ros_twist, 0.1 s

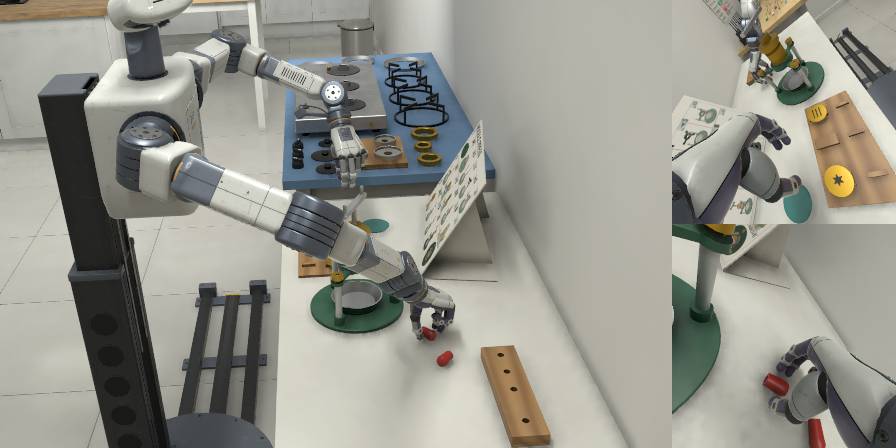R 604 -132 24, 0 0 -100, 83 56 0, 36, tips 15 21 124, 24 72 126, 6 72 125, -10 40 66, -21 39 60. L 444 355 173, 0 0 -100, -26 97 0, 46, tips 15 -17 124, 24 -77 126, 7 -77 125, -10 -40 66, -22 -39 60. Base. Camera 390 -1559 1047, 1 89 -47, 100 -4 -4

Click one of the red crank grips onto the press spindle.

right_twist: {linear: {x: -0.002, y: 0.001, z: -0.025}, angular: {x: 0.00, y: 0.00, z: 0.00}}
right_gripper: {position: 0.037}
right_thumb: {thumb_x: 0.000, thumb_y: 0.000, thumb_z: 0.000}
right_index: {index_x: 0.000, index_y: 0.000, index_z: 0.000}
right_middle: {middle_x: 0.000, middle_y: 0.000, middle_z: 0.000}
right_ring: {ring_x: 0.000, ring_y: 0.000, ring_z: 0.000}
right_little: {little_x: 0.000, little_y: 0.000, little_z: 0.000}
left_twist: {linear: {x: 0.000, y: 0.000, z: 0.000}, angular: {x: 0.00, y: 0.00, z: 0.00}}
left_gripper: {position: 0.045}
left_thumb: {thumb_x: 0.000, thumb_y: 0.000, thumb_z: 0.000}
left_index: {index_x: 0.000, index_y: 0.000, index_z: 0.000}
left_middle: {middle_x: 0.000, middle_y: 0.000, middle_z: 0.000}
left_ring: {ring_x: 0.000, ring_y: 0.000, ring_z: 0.000}
left_little: {little_x: 0.000, little_y: 0.000, little_z: 0.000}
cmd_vel: {linear: {x: 0.000, y: 0.000}, angular: {z: 0.00}}
